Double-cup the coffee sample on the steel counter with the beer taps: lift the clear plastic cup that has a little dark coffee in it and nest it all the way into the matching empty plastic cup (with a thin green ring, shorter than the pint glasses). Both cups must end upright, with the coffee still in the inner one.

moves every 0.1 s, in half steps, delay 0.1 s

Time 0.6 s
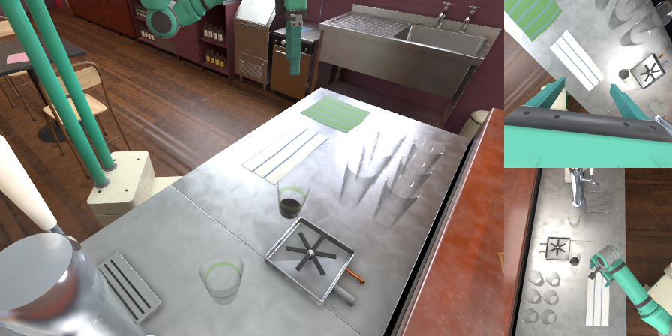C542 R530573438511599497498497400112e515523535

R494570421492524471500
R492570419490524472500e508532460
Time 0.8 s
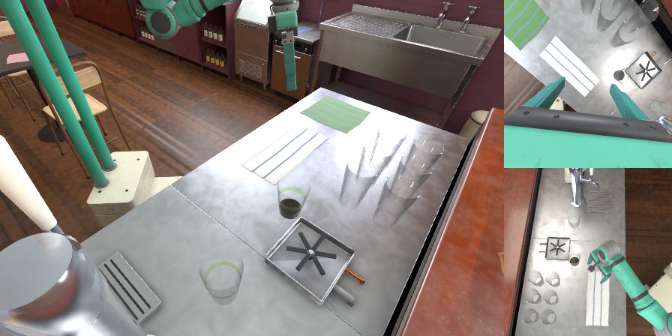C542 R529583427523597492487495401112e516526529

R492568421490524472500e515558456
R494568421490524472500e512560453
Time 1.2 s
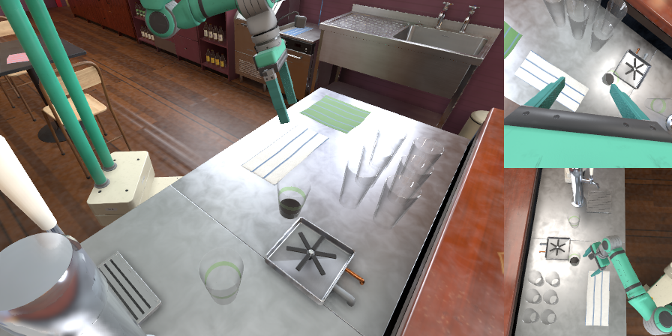C542 R527598410540590481468494405112e518537519

R491568417490524472500
R492568419490524472500
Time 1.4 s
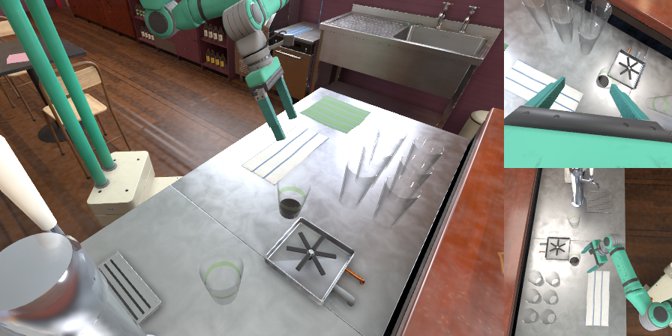C542 R526605401547585474459495409112e518541513

R490564422492522473500
R492560427492522473500
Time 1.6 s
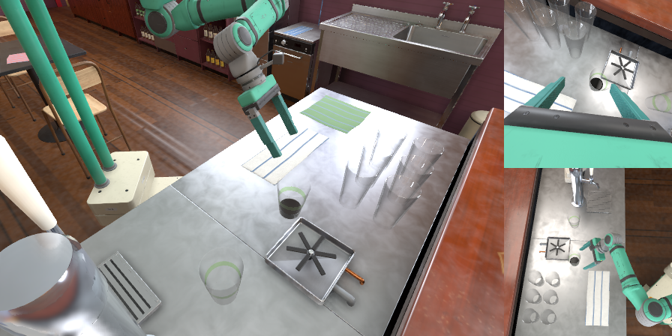C542 R525612393553579468451497413112e517544507

R494548441492518479500
R497534459494512485500
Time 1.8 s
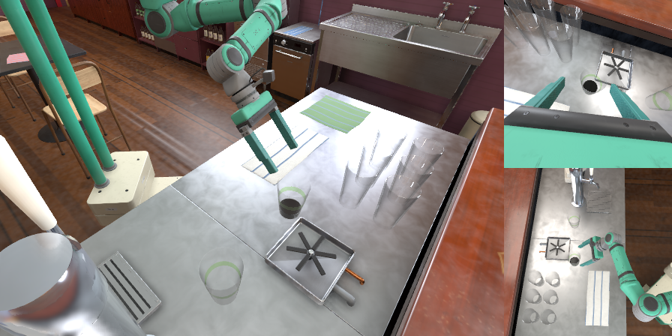C542 R524617387556574463446499416112e516546505

R498518478
R500506492499502496500
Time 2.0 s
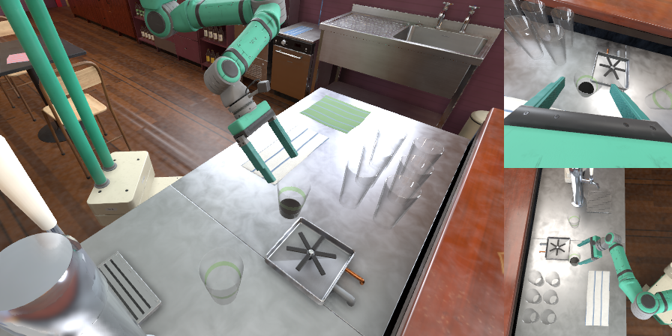C542 R524620383558571460443500418112e515549501

hold
hold
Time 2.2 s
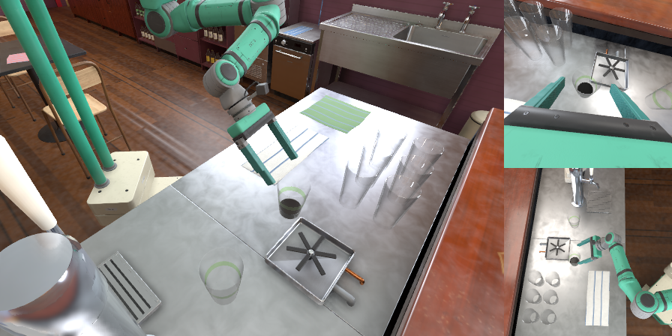C542 R524620383558571460443500418112e515549501

hold
R502502499500500500492
R509510495
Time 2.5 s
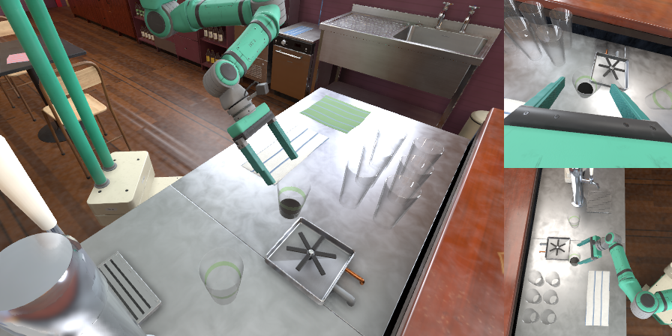C542 R524620383558571460443500418109e515550501

R516520491
R526532482
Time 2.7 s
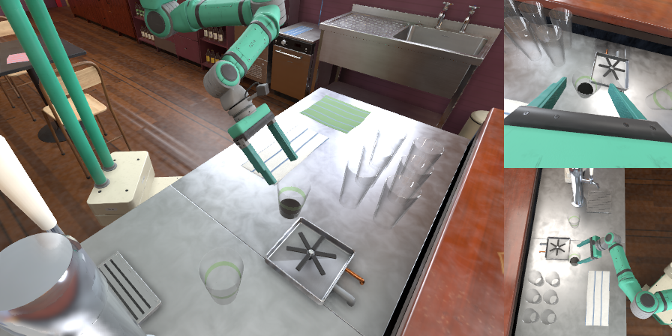C542 R525622383558571460443500418104e515551500

R533540476
R529538479
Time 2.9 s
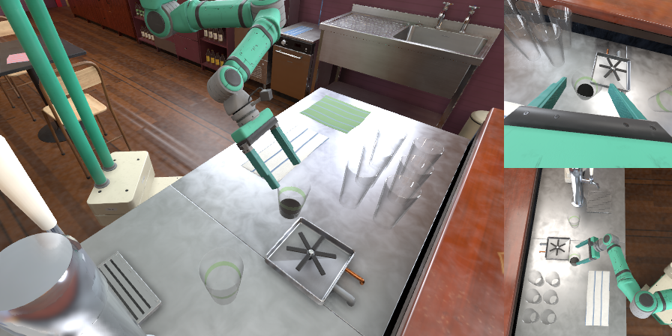C542 R527624381558571460443500418104e515552500

R521526488
R512512492
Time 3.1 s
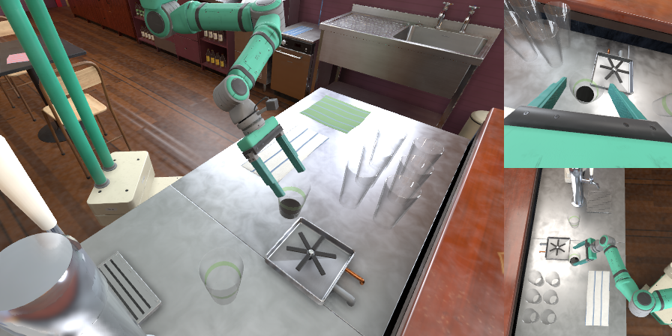C542 R531629378558571460443501418104e515556498

hold
hold
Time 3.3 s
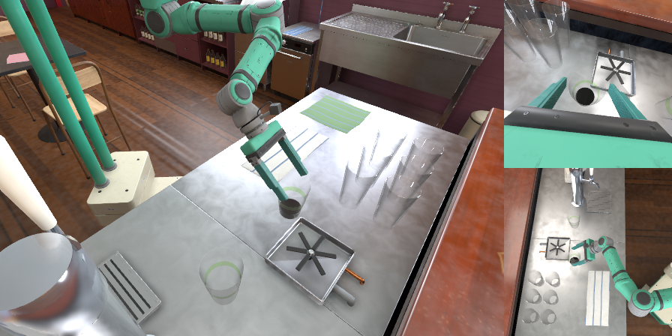C542 R532630378558571460443500418104e515557497

hold
R501498502500500500497
R501498502500500500496
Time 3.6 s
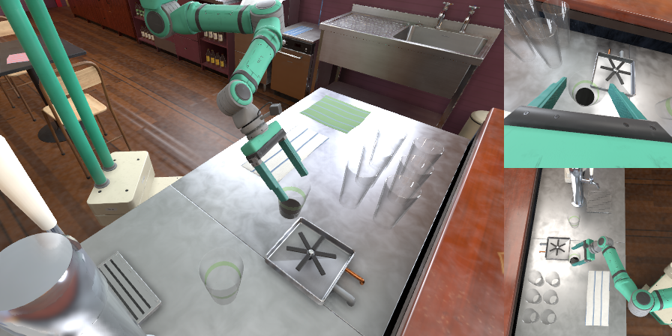C542 R532630378558571460443500418104e514557497

R500500500
R500500500500500500497
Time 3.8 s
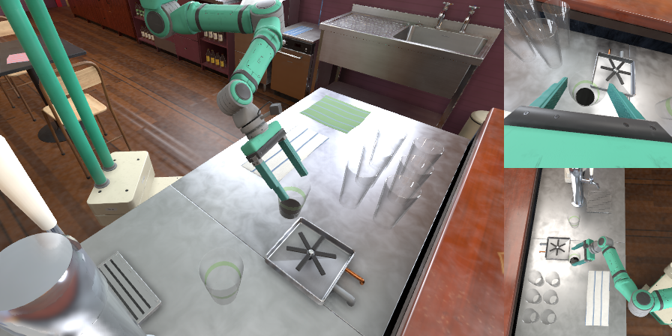C542 R532630378558571460443500418100e515557498

R500500500
R500500500500500500497
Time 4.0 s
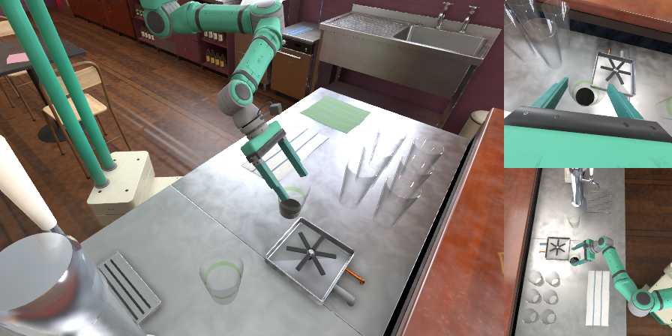C542 R532630378558571460443500418097e515557498

hold
R500500500500500500497
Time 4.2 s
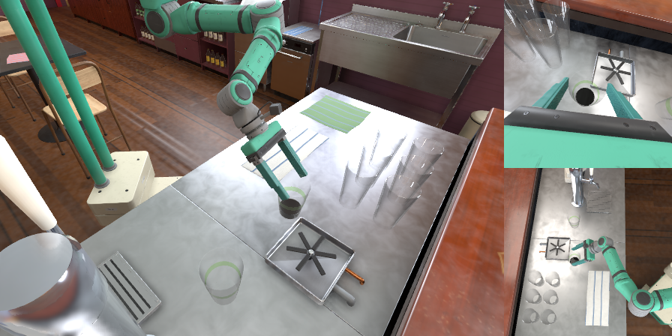C542 R532630378558571460443500418094e515557497

hold
hold
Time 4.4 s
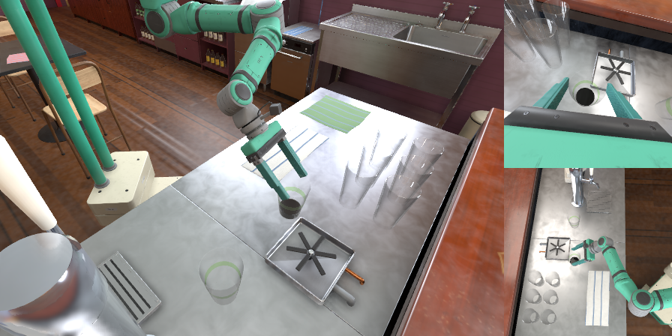C542 R532630378558571460443500418092e515557497

R500492500
R500482500500500500497
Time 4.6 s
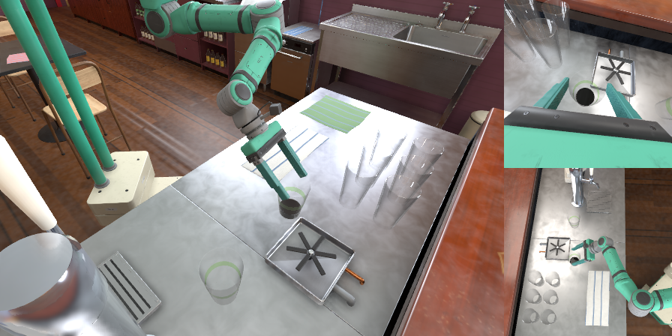C542 R532630378558571460443500418092e514556497

R497462497498502501496
R493440490498504501508
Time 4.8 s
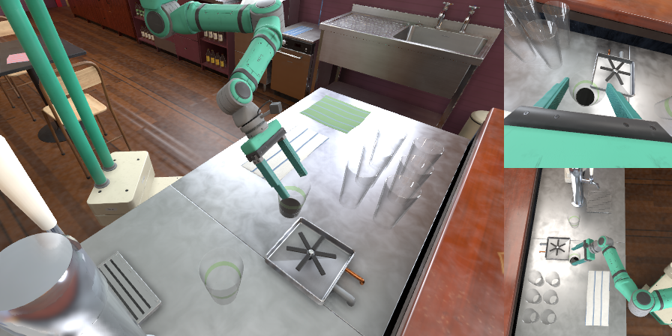C542 R532628378558571460443500418091e514554498

R484422480500506500500e493464496
R473418464502510499508
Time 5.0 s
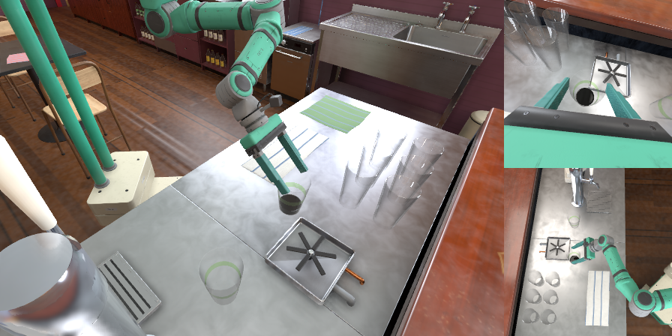C542 R532623377558570458442500419090e514552498

R462422448500516500500
R452432435500520500500
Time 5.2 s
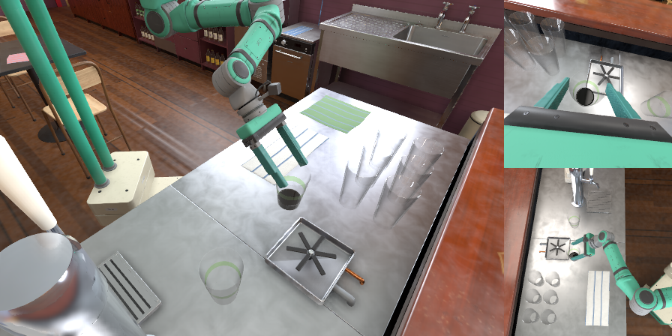C542 R528612372555571456438500422090e512547495

R446444426500522500500
R440456419498522501500
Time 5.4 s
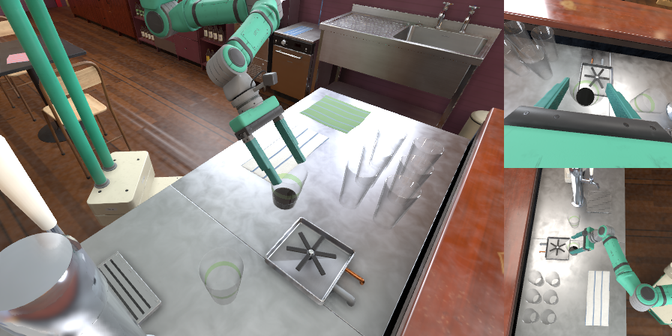C542 R524606367553571453433500425090e510545493

R439466417498524499500
R437472416498524499500
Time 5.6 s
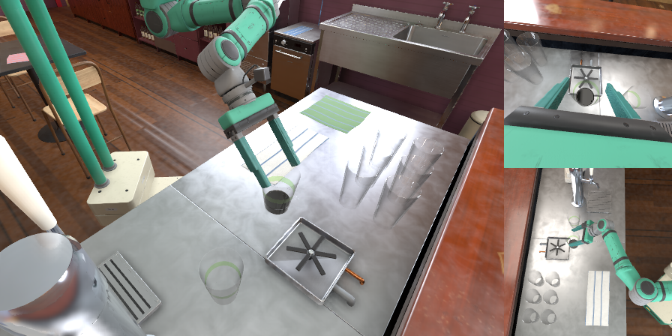C542 R516601356548571448426500433090e505544485

R436480414500524500500
R436486412500522500500
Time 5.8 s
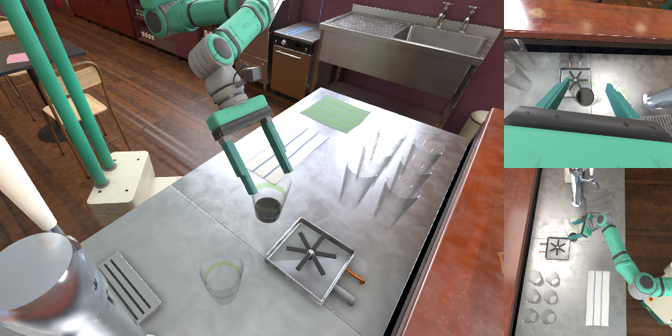C542 R509598347543571444420500440090e501544479

R436490414498520501500
R436494414498518501500
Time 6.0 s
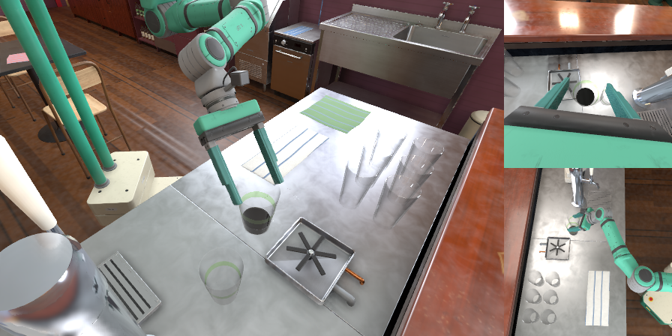C542 R502597337538571441416500446090e496545472

R440498419498514501500
R444498428499510498500
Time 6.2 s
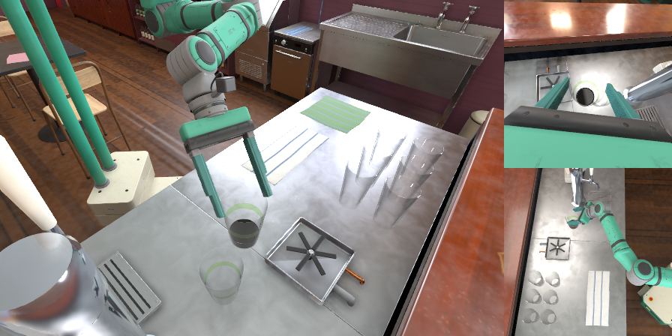C542 R496597328534571438413500452090e489547465

R459498445
R473500462
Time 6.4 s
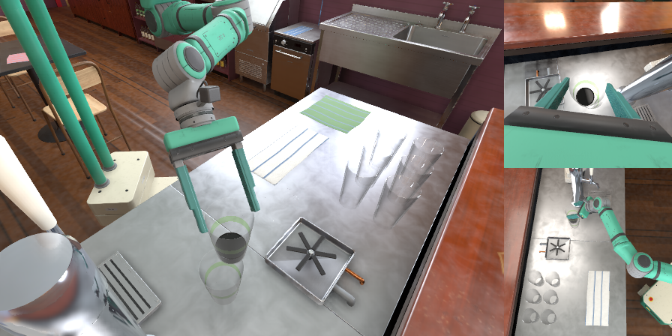C542 R490596321532571437411500454090e483548460

R486500479
hold
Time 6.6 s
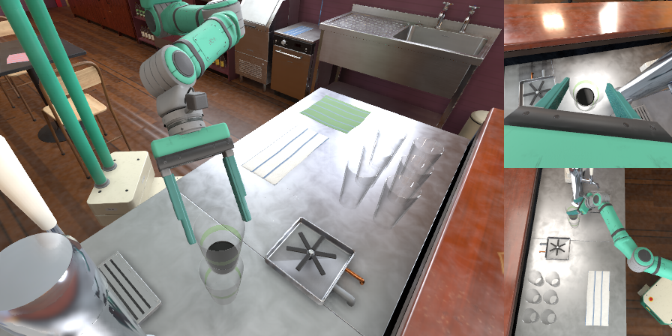C542 R488597317533571437411500454090e480549457

hold
hold
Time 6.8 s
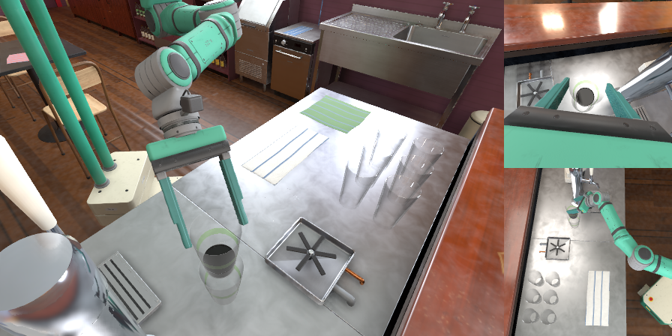C542 R487597317533571437411500454090e480549457

hold
R501512502
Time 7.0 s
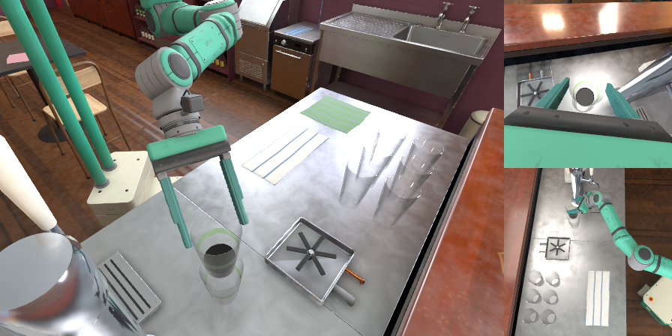C542 R487597317533571437411500454090e480549457

R499530504
R501554504
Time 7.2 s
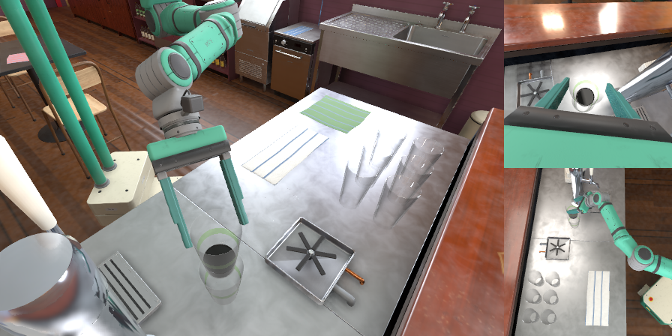C542 R487599317533571437411500454090e481550457

R499568502
R501576502
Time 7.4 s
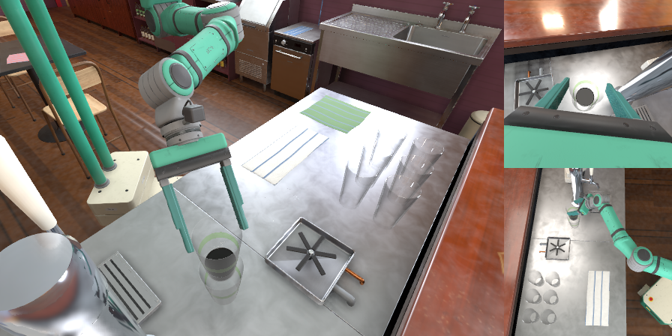C542 R487603317533571437411500454090e481552457

R499572502
R500558500e506538500
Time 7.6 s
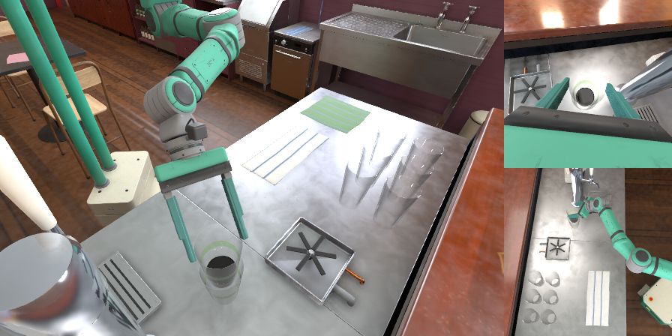C542 R488613318533571437411500454090e482558457

R500546500
R500534500
